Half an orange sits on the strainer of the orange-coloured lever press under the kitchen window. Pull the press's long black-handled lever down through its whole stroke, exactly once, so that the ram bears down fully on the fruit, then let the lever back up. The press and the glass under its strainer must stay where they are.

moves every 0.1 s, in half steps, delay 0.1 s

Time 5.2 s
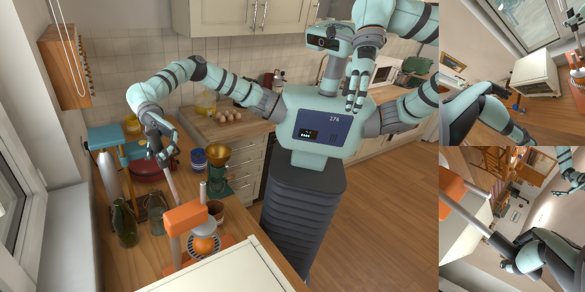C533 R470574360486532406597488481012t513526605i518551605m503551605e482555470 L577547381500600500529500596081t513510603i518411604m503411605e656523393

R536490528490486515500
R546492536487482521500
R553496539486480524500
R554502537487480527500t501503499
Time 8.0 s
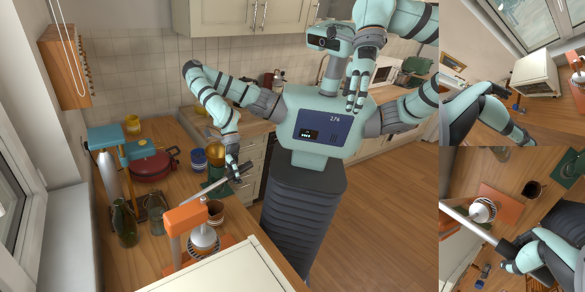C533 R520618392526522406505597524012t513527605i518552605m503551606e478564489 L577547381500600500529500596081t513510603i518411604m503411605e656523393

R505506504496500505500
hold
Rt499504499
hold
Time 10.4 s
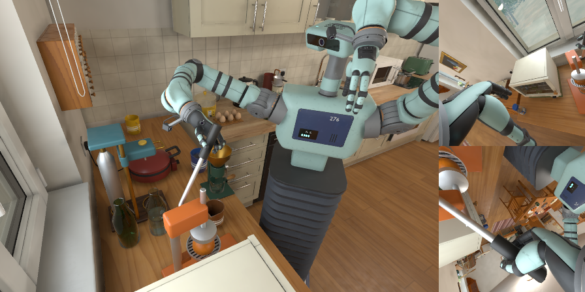C533 R498580378514509401590541517012t513527605i518552605m503551606e478563489 L577547381500600500529500596081t513510603i518411604m503411605e656523393

R460474475508518471500t500501500e502492479
R461476473508518471500
R459480473509520471500t500501499
R457484472511522474500
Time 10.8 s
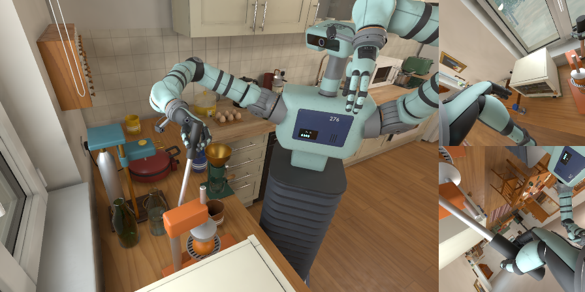C533 R488575372503514401598518506012t512527605i518552605m503551606e479560484 L577547381500600500529500596081t513510603i518411604m503411605e656523393

R457488472511520474500
R456490469512520475500
R457494467514522476500t501500500
R464498470513520479500
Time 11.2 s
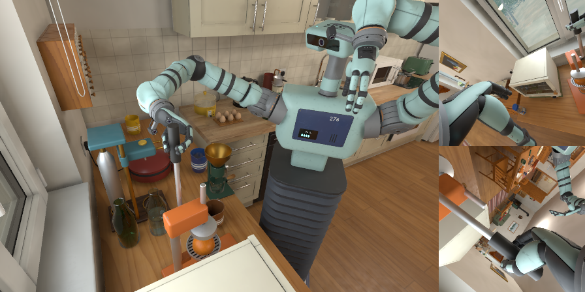C533 R477574364492524403600498491011t512527604i518552605m503551606e481556477 L577547381500600500529500596081t513510603i518411604m503411605e656523394

R471500475510516485500
R481500484506512490500
R490498492505508493500
R496496498
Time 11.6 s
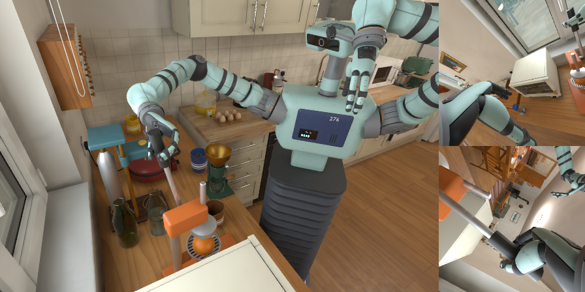C533 R470574359486532406597487481012t513527605i518552605m503551606e482555470 L577547381500600500529500596081t513510603i518411604m503411605e656523394

hold
R506496502500500500500t499500500
hold
Rt499498500i500503500m500503500
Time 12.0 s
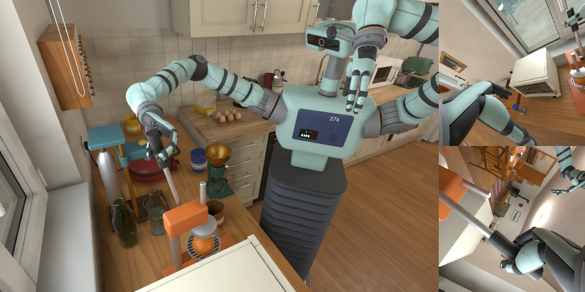C533 R470574359485533407597486480012t513527605i518552605m503551606e483554469 L578547381500600500529500596081t513510603i518411604m503411605e656523394

Rt500491500i500508500m500508500
R503496503t500486500i500513500m500513500
Rt500483500i500516500m500517500
Rt500482500i500518500m500518500
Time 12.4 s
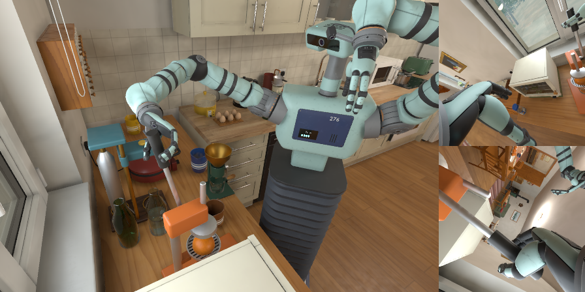C533 R469574359485533407597487480032t513517605i518561605m503561606e483554469 L577547381500600500529500596081t513510603i518411604m503411605e656523394

Rt500487500i500514500m500514500
hold
hold
hold
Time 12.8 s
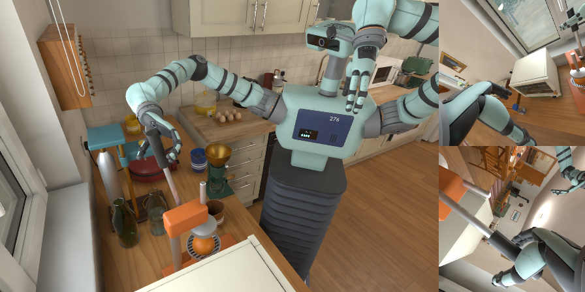C533 R469574359485533407597487480063t512502605i518577606m503577606e483554469 L577547381500600500529500596081t513510603i518411604m503411605e656523394

R505496504
hold
R505496504
R506494507
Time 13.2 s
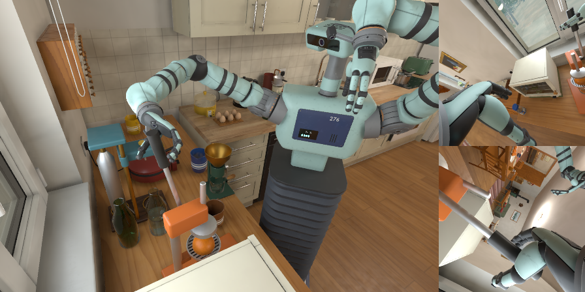C533 R469574359485533407597487480064t512501605i518578605m503578606e482554470 L577547381500600500529500596081t513510603i518411604m503411605e656523394

R505492515
R505488524
R509482541
R513476559
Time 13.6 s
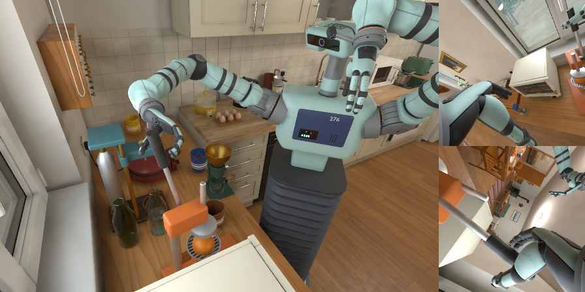C533 R470573363485533407597487479064t512501605i518578605m503578606e482555473 L577547381500600500529500596081t513510603i518411604m503411605e656523394

R516468578
R521464586
R535460585e481578574
R547456582
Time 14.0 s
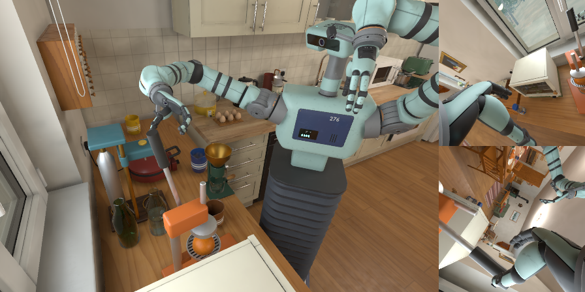C533 R475566382485533407597487480064t513501605i518578605m503578606e477568494 L577547382500600500529500596081t513510603i518411604m503411605e656523394

R550456574
R549460565
R539468553
R528476537
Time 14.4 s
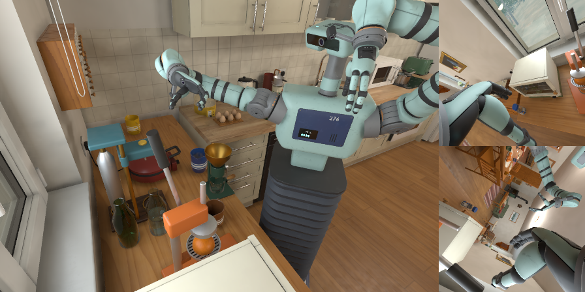C533 R483558395484533407597487479064t513501605i518578605m503578606e477577502 L577547381500600500529500596081t513510603i518411604m503411605e656523393

R514486519
R506494507
hold
hold
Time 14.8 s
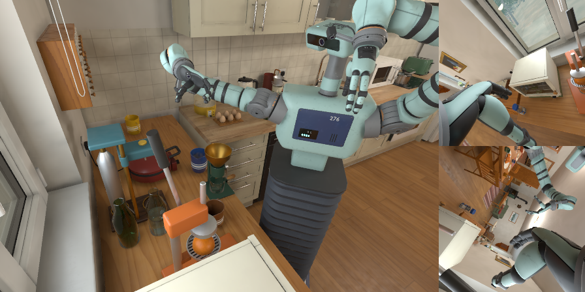C533 R486556399485533407597487480064t513501605i518578605m503578606e477580504 L577547382500600500529500596081t513510603i518411604m503411605e656523393

hold
R504496502
hold
hold
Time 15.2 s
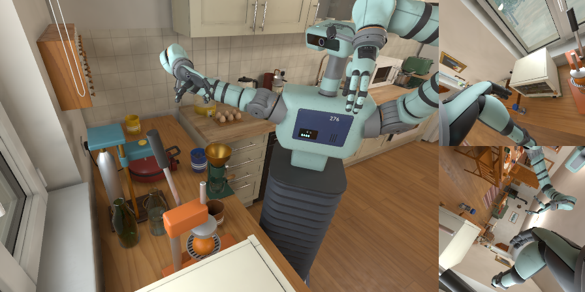C533 R486556399485533407597487480064t513501605i518578605m503578606e477580504 L577547381500600500529500596081t513510603i518411604m503411605e656523393

hold
hold
hold
hold
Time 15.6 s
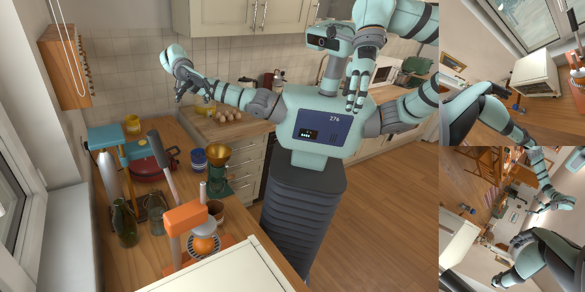C533 R486556399485533407597487480064t513501605i518578605m503578606e477580504 L577547381500600500529500596081t513510603i518411604m503411605e656523393

hold
hold
hold
hold
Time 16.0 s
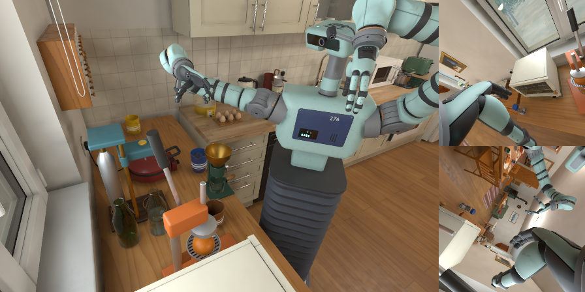C533 R486556399485533407597487480064t513501605i518578605m503578606e477580504 L577547381500600500529500596081t513510603i518411604m503411605e656523393

hold
hold
